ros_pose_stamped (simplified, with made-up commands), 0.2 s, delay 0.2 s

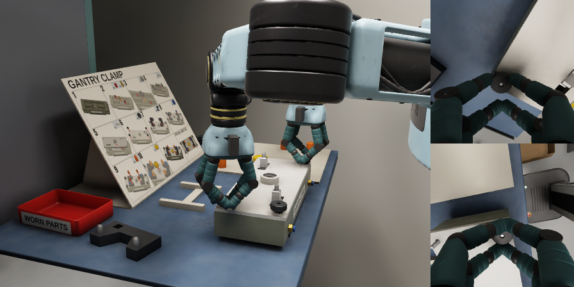R 329 -141 75, 0 -1 -100, -98 18 0, 0, tips 20 1 123, 19 6 128, -19 5 127, -19 -5 127. L 417 157 76, 1 1 -100, -86 -51 -1, 17, tips 20 15 130, 19 -18 131, -19 -5 127, -19 5 127. Base. Camera 199 834 370, 32 -91 -26, -94 -33 0
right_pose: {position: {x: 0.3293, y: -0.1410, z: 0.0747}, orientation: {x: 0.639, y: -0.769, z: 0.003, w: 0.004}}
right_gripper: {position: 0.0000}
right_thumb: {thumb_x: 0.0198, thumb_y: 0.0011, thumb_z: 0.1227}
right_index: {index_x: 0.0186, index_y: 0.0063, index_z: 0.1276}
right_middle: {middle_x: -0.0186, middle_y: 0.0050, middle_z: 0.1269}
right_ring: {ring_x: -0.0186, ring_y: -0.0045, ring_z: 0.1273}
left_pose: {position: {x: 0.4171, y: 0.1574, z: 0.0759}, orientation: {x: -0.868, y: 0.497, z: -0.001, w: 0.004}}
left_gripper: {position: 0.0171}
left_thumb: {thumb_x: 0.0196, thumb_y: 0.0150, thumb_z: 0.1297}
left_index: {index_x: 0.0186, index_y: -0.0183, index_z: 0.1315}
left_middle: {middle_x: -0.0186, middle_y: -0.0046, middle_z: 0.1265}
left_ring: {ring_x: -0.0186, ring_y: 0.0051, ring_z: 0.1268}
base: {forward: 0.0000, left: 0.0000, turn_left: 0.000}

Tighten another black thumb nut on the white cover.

right_pose: {position: {x: 0.3278, y: -0.1427, z: 0.0760}, orientation: {x: 0.640, y: -0.768, z: -0.003, w: -0.007}}
right_gripper: {position: 0.0260}
right_thumb: {thumb_x: 0.0186, thumb_y: -0.0239, thumb_z: 0.1315}
right_index: {index_x: 0.0186, index_y: 0.0232, index_z: 0.1314}
right_middle: {middle_x: -0.0186, middle_y: 0.0224, middle_z: 0.1311}
right_ring: {ring_x: -0.0186, ring_y: -0.0225, ring_z: 0.1314}
left_pose: {position: {x: 0.4153, y: 0.1621, z: 0.0763}, orientation: {x: -0.863, y: 0.505, z: -0.001, w: 0.000}}
left_gripper: {position: 0.0025}
left_thumb: {thumb_x: 0.0187, thumb_y: -0.0101, thumb_z: 0.1160}
left_index: {index_x: 0.0216, index_y: 0.0249, index_z: 0.1014}
left_middle: {middle_x: -0.0186, middle_y: 0.0221, middle_z: 0.1071}
left_ring: {ring_x: -0.0186, ring_y: -0.0219, ring_z: 0.1073}
base: {forward: 0.0002, left: 0.0004, turn_left: 0.001}
